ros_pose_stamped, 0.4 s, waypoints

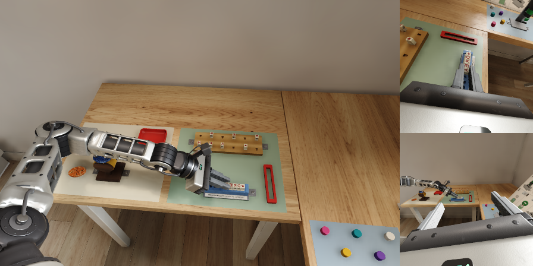R 300 -252 289, 59 80 -7, 80 -57 18, 110. L 493 196 52, 62 -51 -59, -63 -77 0, 12. Camera 259 -53 715, 33 53 -78, 83 -55 -3
right_pose: {position: {x: 0.3004, y: -0.2522, z: 0.2893}, orientation: {x: -0.620, y: -0.387, z: -0.634, w: 0.252}}
right_gripper: {position: 0.1100}
left_pose: {position: {x: 0.4926, y: 0.1961, z: 0.0517}, orientation: {x: 0.841, y: -0.300, z: 0.424, w: 0.151}}
left_gripper: {position: 0.0118}

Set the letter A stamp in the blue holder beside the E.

right_pose: {position: {x: 0.3003, y: -0.2522, z: 0.2893}, orientation: {x: -0.621, y: -0.387, z: -0.634, w: 0.252}}
left_pose: {position: {x: 0.4925, y: 0.1961, z: 0.0487}, orientation: {x: 0.841, y: -0.300, z: 0.424, w: 0.150}}
left_gripper: {position: 0.0278}
